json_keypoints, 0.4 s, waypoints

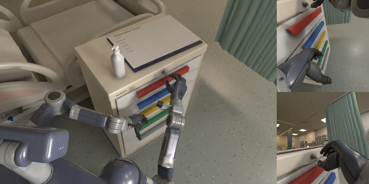R 636 -323 380, 83 45 -32, 53 -48 70, 22, tips 15 29 124, 22 66 125, 4 66 125, -12 66 122, -27 68 109. L 414 -222 208, -7 -36 -93, -99 16 2, 84, tips 14 3 125, 21 -96 125, 4 -97 125, -12 -97 122, -28 -97 106. Camera -81 -311 1165, 61 13 -78, 19 -98 -2
{"right": {"points": [535.7, -377.4, 419.0, 624.5, -313.1, 365.7, 646.8, -333.5, 395.1], "thumb": [15.1, 28.6, 124.4], "index": [21.6, 65.7, 125.1], "middle": [4.1, 65.8, 125.3], "ring": [-12.5, 66.1, 121.8], "little": [-27.4, 68.1, 109.1]}, "left": {"points": [423.4, -178.9, 319.3, 362.9, -214.1, 208.8, 465.9, -230.8, 207.0], "thumb": [14.5, 2.9, 124.8], "index": [21.3, -96.4, 125.3], "middle": [3.7, -96.5, 125.3], "ring": [-12.3, -96.8, 121.7], "little": [-27.8, -97.4, 106.0]}}

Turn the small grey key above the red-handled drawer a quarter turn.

{"right": {"points": [565.1, -348.1, 420.1, 653.7, -283.8, 366.7, 676.2, -304.3, 396.2], "thumb": [15.0, 28.7, 124.4], "index": [21.0, 65.6, 125.7], "middle": [4.1, 65.4, 124.5], "little": [-27.3, 68.0, 109.1]}, "left": {"points": [423.4, -178.9, 319.3, 362.5, -213.9, 208.8, 466.3, -230.8, 207.0], "thumb": [14.5, 2.3, 124.9], "index": [21.2, -96.2, 125.9], "middle": [3.8, -96.6, 125.4], "ring": [-12.2, -97.0, 121.7], "little": [-28.1, -96.9, 106.2]}}
